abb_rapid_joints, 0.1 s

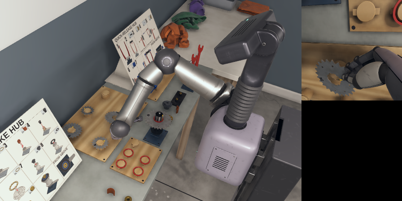R joints 115 0 35 100 -96 -67 -32, 498 -100 876, 60 -77 -22, -13 17 -98, 0, tips 13 34 104, 20 43 105, 5 42 104, -8 34 49. Torso joints 766. Base. Camera 67 703 1816, 26 -71 -66, -90 -42 10
MoveAbsJ [115.1,-0.2,35.0,99.8,-96.5,-66.6,-32.4], vmax, fine, tool0;
g_MoveTo 0.0;
Set_thumb [13.0,34.4,103.8];
Set_index [19.6,43.3,105.4];
Set_middle [4.9,42.0,104.4];
Set_ring [-8.4,34.3,49.2];
Set_torso [766.5];
Set_base [0.0,0.0,0.0];

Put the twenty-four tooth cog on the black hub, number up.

MoveAbsJ [118.4,-2.5,35.5,101.5,-96.2,-71.8,-31.1], vmax, fine, tool0;
Set_thumb [17.0,64.8,86.5];
Set_index [15.4,26.5,96.8];
Set_middle [3.7,28.1,95.7];
Set_ring [-8.4,35.1,47.7];
Set_base [-0.1,0.0,0.0];
